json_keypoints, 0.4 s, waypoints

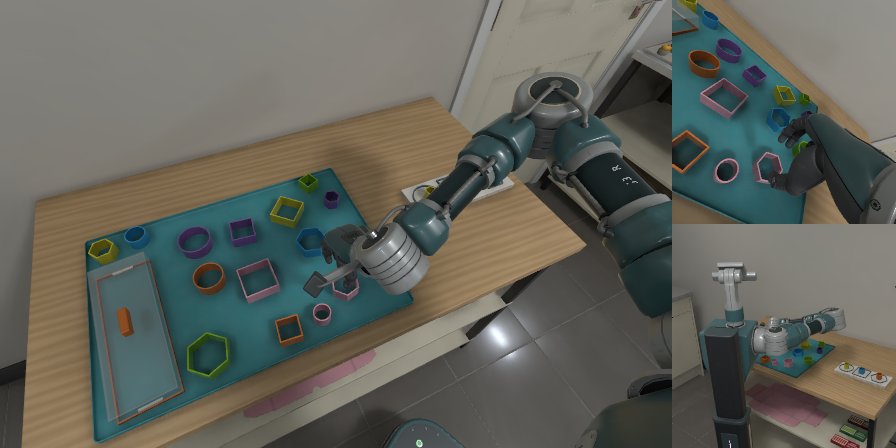R 477 -113 915, 1 -1 -100, 91 -42 1, 45, tips 15 16 124, 24 77 125, 6 77 126, -10 41 66, -22 39 59. Base. Camera 289 151 1493, 36 -47 -80, -77 -64 3
{"arm": {"points": [475.3, -111.9, 1035.3, 446.9, -99.2, 914.8, 506.4, -126.6, 915.7], "thumb": [15.1, 16.3, 124.3], "index": [24.1, 76.9, 125.5], "middle": [6.2, 76.6, 125.6], "ring": [-10.0, 40.5, 65.6], "little": [-21.6, 39.0, 59.3]}, "base": [0.0, 0.0, 0.000]}

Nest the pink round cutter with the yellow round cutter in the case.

{"arm": {"points": [464.6, -48.8, 1019.3, 436.0, -35.3, 899.0, 494.6, -63.5, 899.5], "thumb": [14.2, 16.3, 124.3], "index": [24.1, 76.1, 125.4], "middle": [6.2, 76.5, 125.6], "ring": [-10.0, 40.5, 65.7], "little": [-21.4, 39.0, 59.3]}, "base": [-0.5, 0.8, -0.001]}
